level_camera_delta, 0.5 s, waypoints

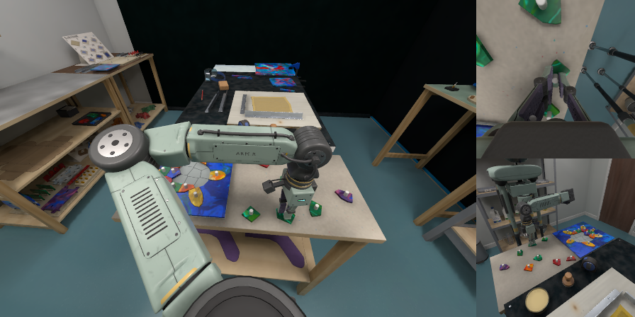R 147 464 277, 0 100 0, 8 0 -100, 10. Base. Camera 495, 0 67 74, 100 0 0

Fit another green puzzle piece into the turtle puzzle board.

R459458528500495500497 B500500500
